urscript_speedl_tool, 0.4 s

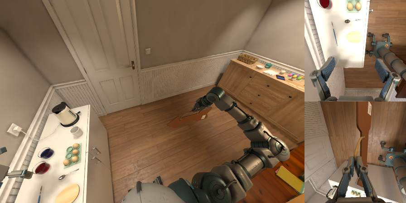R 303 556 470, -12 94 33, 31 35 -88, 5. L -601 566 68, -1 100 0, 94 1 34, 96. Base. Head -20 45. Camera 1044, 0 71 71, 100 0 0

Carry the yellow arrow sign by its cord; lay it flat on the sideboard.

speedl(in_tool([0.000, 0.000, 0.000, 0.00, 0.00, 0.00]), a=5) # right
rq_move(255) # right
speedl(in_tool([0.000, 0.000, 0.000, 0.00, 0.00, 0.00]), a=5) # left
rq_move(0) # left
set_base([0.226, 0.000, 0.000])
set_head([0.00, 0.00])
